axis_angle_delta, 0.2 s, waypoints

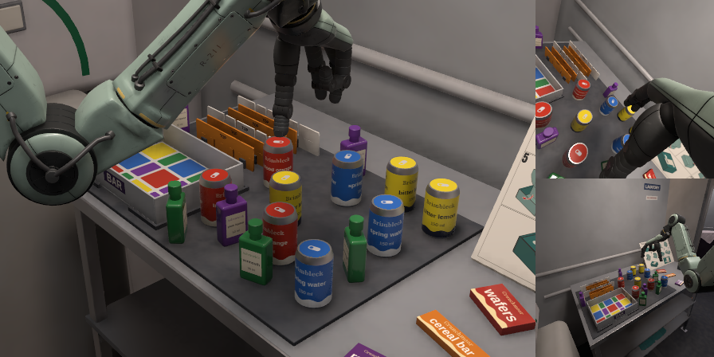R 510 -307 1120, 0 0 -100, 100 0 0, 115, tips 19 -13 147, 30 125 149, 8 126 150, -13 48 80. Camera -363 -766 1556, 75 45 -49, 51 -86 -1

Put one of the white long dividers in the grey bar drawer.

position: 3.0 4.0 0.0; rotation: -0.01 0.00 1.00 4.6; thumb: 0.0 0.0 0.0; index: 0.0 0.0 0.0; middle: 0.0 0.0 0.0; ring: 0.0 -0.1 0.0
